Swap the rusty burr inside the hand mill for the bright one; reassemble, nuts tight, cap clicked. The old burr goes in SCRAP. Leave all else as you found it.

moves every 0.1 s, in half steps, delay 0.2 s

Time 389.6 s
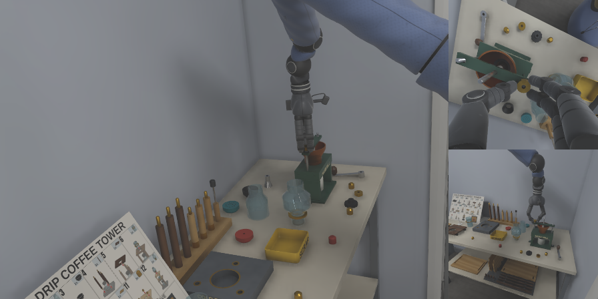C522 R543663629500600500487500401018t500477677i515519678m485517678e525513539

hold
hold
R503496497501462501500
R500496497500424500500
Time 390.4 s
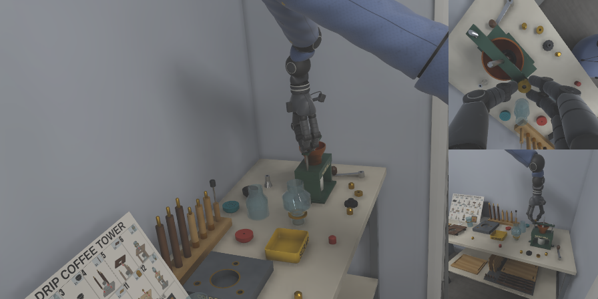C522 R543663629500600500539500408016t500479676i515519678m485516677e520518537

R500496497500396500500e473548500
R502494496499398501500
R503494497499400501500
R500496497499400501500
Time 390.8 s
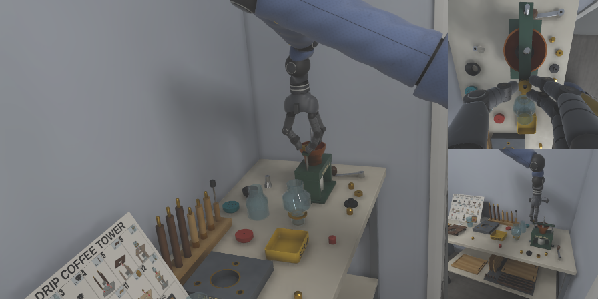C522 R542663629500600500592500462016t500480676i515520678m485517678e513527534

R500494497500400500500e481546506
R501494499499398501500
R501494499499418501500t500504499i500495499m500496499
R501494499t500501500i500499500m500499500
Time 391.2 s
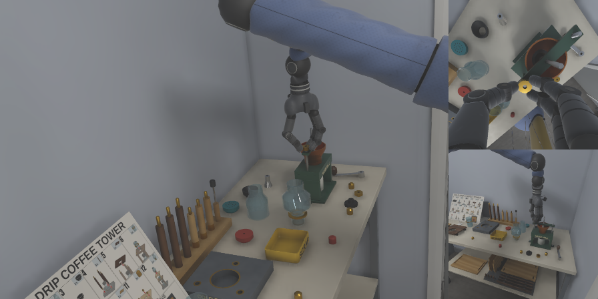C522 R543663628500600500594500534016t500480676i515520678m485518678e507536533

R500492500501508501500t500499500i500501500m500501500
R500492500501548501500t500497500i500503500m500502500e515478511
R500494500501576501500t500496499i500504499m500503499e522468515
R501494499500594500500m500502499
